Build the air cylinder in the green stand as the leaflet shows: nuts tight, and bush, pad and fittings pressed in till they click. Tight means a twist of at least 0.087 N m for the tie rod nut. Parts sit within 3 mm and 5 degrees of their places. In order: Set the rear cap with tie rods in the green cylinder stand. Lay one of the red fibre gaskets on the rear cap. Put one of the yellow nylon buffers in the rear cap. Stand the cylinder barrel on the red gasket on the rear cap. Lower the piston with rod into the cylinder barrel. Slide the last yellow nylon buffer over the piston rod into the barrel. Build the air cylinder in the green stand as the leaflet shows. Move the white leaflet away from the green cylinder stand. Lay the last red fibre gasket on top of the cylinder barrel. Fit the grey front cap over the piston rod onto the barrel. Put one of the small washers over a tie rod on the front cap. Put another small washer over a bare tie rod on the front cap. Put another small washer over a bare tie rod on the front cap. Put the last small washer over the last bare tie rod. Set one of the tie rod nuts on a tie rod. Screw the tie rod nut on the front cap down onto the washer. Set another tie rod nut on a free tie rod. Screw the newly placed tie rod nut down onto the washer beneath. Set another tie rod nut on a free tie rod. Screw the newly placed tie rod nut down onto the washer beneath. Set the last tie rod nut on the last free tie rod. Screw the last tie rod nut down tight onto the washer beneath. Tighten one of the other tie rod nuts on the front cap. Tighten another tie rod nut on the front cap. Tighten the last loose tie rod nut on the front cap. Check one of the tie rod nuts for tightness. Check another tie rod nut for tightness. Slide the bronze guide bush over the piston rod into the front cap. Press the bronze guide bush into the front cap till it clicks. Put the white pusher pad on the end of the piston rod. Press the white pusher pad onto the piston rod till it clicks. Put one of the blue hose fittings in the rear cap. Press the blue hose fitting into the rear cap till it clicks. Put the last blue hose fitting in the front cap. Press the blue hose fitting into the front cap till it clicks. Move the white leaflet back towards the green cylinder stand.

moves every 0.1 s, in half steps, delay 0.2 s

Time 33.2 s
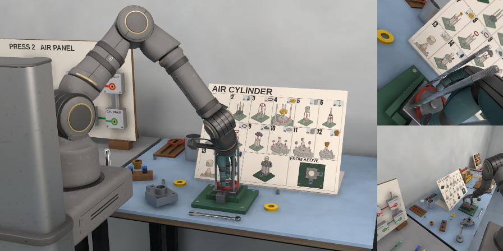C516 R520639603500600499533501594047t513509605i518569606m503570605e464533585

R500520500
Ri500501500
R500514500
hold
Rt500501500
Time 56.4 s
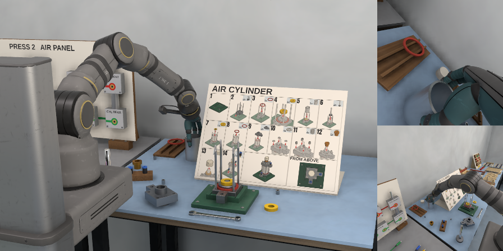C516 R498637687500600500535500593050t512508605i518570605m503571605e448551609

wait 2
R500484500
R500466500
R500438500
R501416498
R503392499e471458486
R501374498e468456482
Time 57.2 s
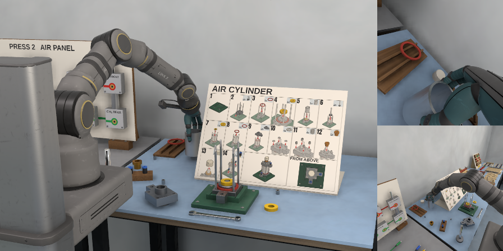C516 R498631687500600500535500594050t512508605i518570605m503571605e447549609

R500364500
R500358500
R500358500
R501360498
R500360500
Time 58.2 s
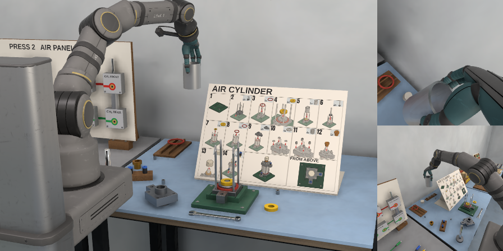C516 R498573687500600500535500594050t512508605i518570605m503571605e442535601

R526424398500498500500e480440446
R532448379e472434434
R534468371e473436425
R535478367e480444420
R534486365e485452419
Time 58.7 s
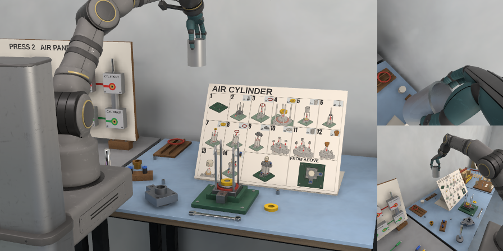C516 R503555670500600500535500594050t512508605i518570605m503571605e442527593

R536490365500498500500e487462423
R536498365
R536502365
R535508367
R535512367
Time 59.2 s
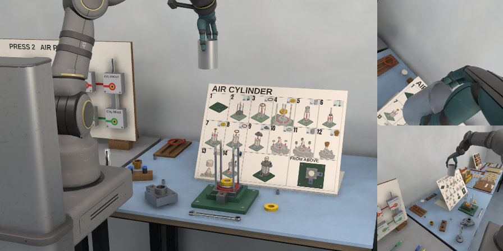C516 R510553641500600501534499594050t512508605i518570605m503571605e438517576

R534522369497498501500
R533532373
R530556389
R525578411
R517600446
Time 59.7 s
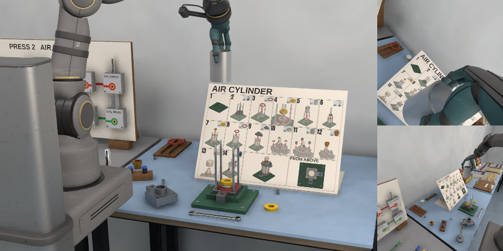C516 R518557612500600500533500594050t512508605i518570605m503571605e438513563

R507614475
R502620494
R500620500
R502602501
R499578502
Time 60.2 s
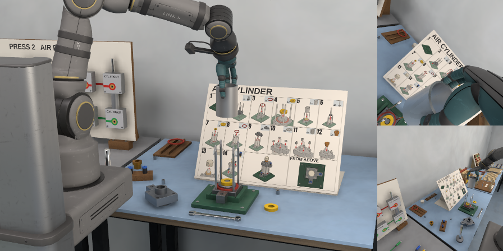C516 R520577602500600500533500594050t512508605i518570605m503571605e440514563

R500544500
R499520502
hold
hold
hold
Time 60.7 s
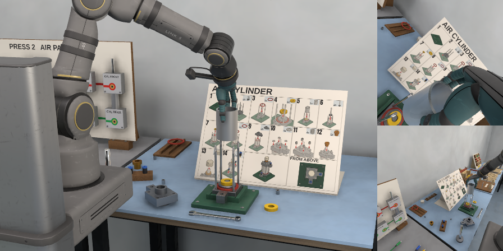C516 R520593602500600500533501594050t512508605i518570605m503571605e443515568

hold
hold
hold
R501498503
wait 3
R500510500
R500520500
R500534500e509508519
R500544500
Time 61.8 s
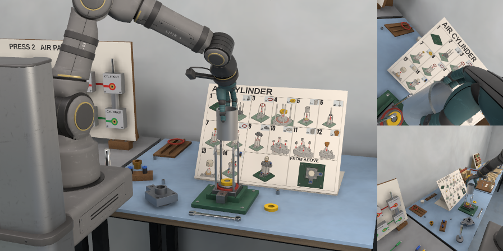C516 R520593603500600500533500594050t512508605i518570605m503571605e444516569

R499568502
R499590502
R500606500
R500608500
R500592500
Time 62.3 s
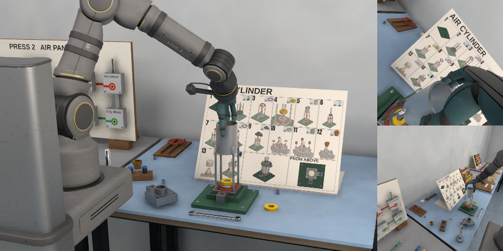C516 R520605603500600500533500594050t512508605i518570605m503571605e448518574

R500568500501500498500
R500538500
hold
hold
hold
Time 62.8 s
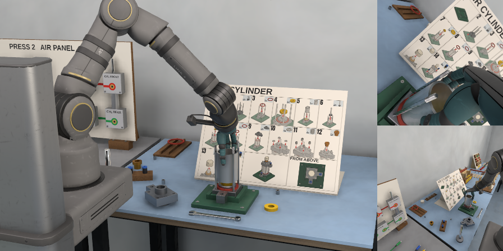C516 R520624603500600500533500594050t512508605i518570605m503571605e456525580

R500506500
R500512500
R500518500
R501516503
R501514503
R502512501
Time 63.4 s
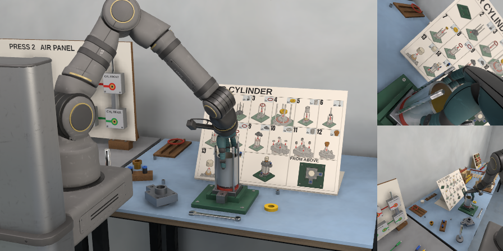C516 R520626603500600500533500594050t512508605i518570605m503571605e457526580

R500508500
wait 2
Rt500517498i500490499m501495499
R500504500t500506500i500496500m500498500
R500502500t500499500i500501500m500501500
R500500500t500499500i500501500m500501500
Rt500499500i500502500m500502500
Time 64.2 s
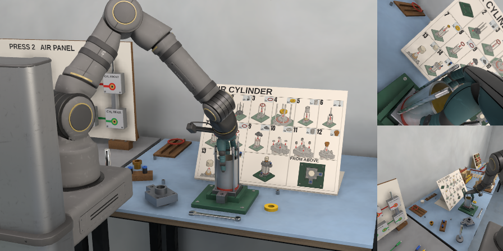C516 R520628603501600500533500594052t512506605i518571605m503571605e458527581

Rt500498500i500502500m500503500
Rt500495500i500506500m500506500
Rt500494500i500507500m500506500
R502498501t500496500i500505500
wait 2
R500478500
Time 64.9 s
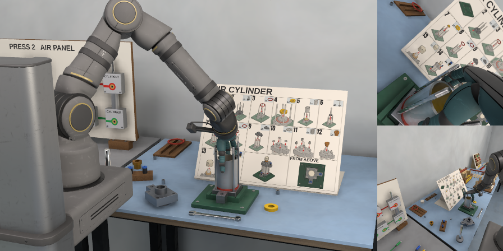C516 R520628603500600500533500594066t512500605i518578605m503578605e458527581

R500454500e477482492
R500418500
R499398502
R497402501
R494420499498506499500
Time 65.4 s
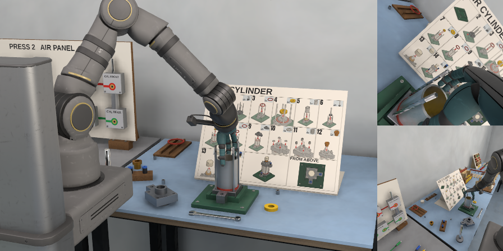C516 R520623603500600500533500594066t512500605i518579605m503579605e455524579

R482442501496522494500
R471456503493540491500
R463470504492546488500
R466480503492544488500
R475488502493534491500
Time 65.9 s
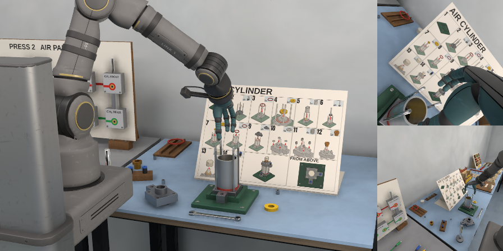C516 R518604603503600498543501590067t512500605i518579605m503579605e442515569

R481492503494526493500
R486494503495522496500
R488496503495518496500
R489496504497516497500
R490496502497516497500
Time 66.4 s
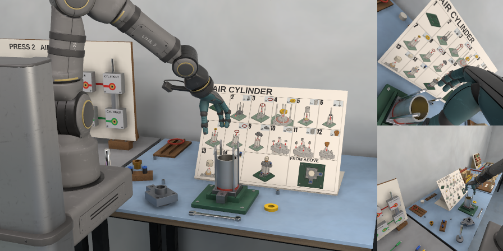C516 R512601603509599492565501576067t512500605i518579605m503579605e435512556

R490496502497516497500
R488496502495516496500
R486498503495516496500
R486496503495520496500
R486496503495522496500
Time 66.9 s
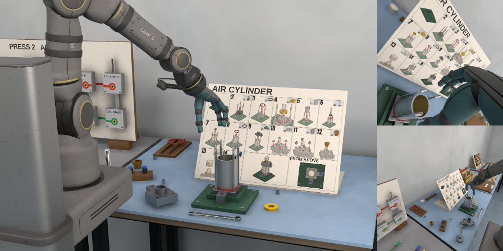C516 R510600603510599489572500569067t512500605i518579605m503579605e432512552

R484496502493526495500
R479496504490532493500
R472494505488542493500
R462492508483556493500
R454492506480568491500
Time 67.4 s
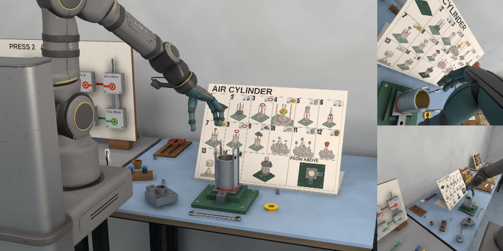C516 R506600603511598482584501555067t512500605i518579605m503579605e430512552

R449492508475576493500
R447494508474580495500
R445496507472582499500
R445498507472582503500
R446500505473582508500
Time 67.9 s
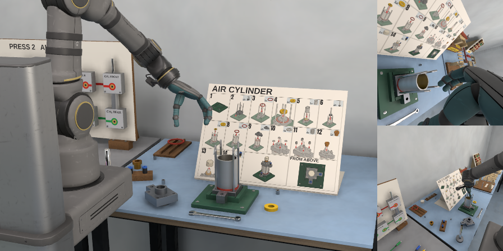C516 R496598604503593463600500509067t512500605i518579605m503579605e432512560

R446502503474582510500
R447502501475582513500
R447504501476582516500
R449504502479580519500
R448506499480580522500
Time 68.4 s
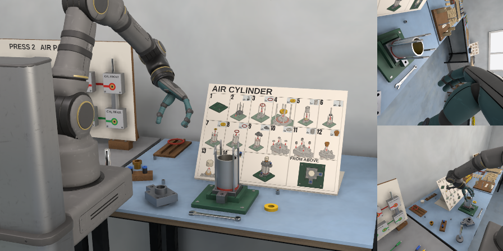C516 R483598604472584453586500450067t512500605i518579605m503579605e439518578

R449506498483580523500
R448508495487582525500
R448510495491582527500
R448512495493582527500
R446516494497580527500
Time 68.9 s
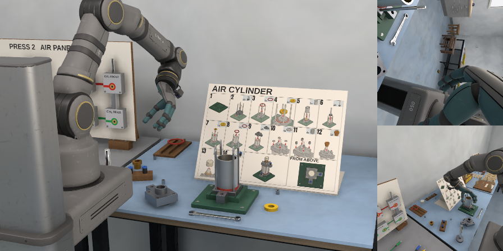C516 R470598605436571470542500409067t512500605i518579605m503579605e446525587

R444518493500580526500
R442522493503580528500
R442530493506582527500
R444548493509578524500
R449568493511570520500
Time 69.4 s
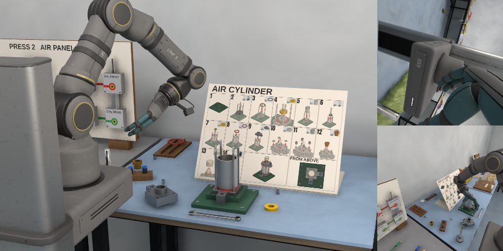C516 R457601605418555514483500401067t512500605i518579605m503579605e451525585

R465578496507546514500
R484576497
R496552500
R500528500
hold
